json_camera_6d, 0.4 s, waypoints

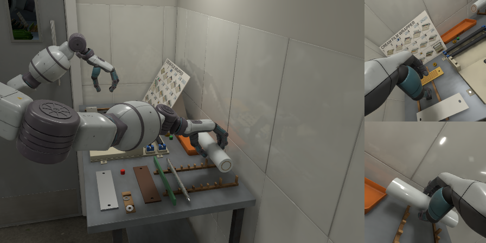R 115 102 1245, 40 78 48, 87 -49 7, 50, tips 21 22 153, 33 92 154, 9 93 154. L -388 -167 1640, -5 92 39, -95 7 -29, 41, tips 21 -28 153, 33 -89 154, 9 -89 154. Base. Camera 1476, 5 -92 -39
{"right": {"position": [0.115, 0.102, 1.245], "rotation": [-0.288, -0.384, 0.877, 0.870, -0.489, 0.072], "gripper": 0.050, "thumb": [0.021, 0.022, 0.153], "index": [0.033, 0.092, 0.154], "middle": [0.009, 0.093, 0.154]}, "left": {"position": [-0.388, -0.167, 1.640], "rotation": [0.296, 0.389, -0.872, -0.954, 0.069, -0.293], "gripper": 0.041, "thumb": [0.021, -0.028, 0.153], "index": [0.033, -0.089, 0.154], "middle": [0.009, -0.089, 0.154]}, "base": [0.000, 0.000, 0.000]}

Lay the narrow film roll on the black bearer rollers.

{"right": {"position": [0.008, 0.055, 1.337], "rotation": [-0.292, -0.387, 0.875, 0.932, -0.321, 0.169], "gripper": 0.035, "thumb": [0.023, 0.044, 0.149], "index": [0.032, 0.081, 0.153], "middle": [0.009, 0.082, 0.151]}, "left": {"position": [-0.388, -0.167, 1.640], "rotation": [0.296, 0.388, -0.873, -0.954, 0.069, -0.293], "gripper": 0.041, "thumb": [0.021, -0.027, 0.153], "index": [0.033, -0.088, 0.154], "middle": [0.009, -0.089, 0.154]}, "base": [0.000, 0.000, 0.000]}
